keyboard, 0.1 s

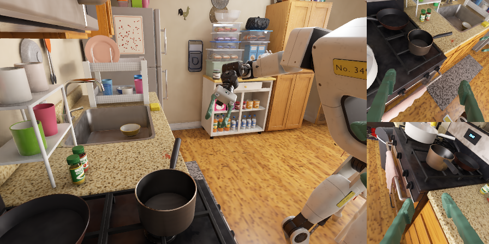R 135 298 743, -34 48 -81, -87 -48 9, 56. L 260 145 239, -60 66 46, 53 -11 84, 124. Camera 1371, 0 39 92, 100 -1 0

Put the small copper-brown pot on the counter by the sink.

R> a3 r1 s7 i1 q1
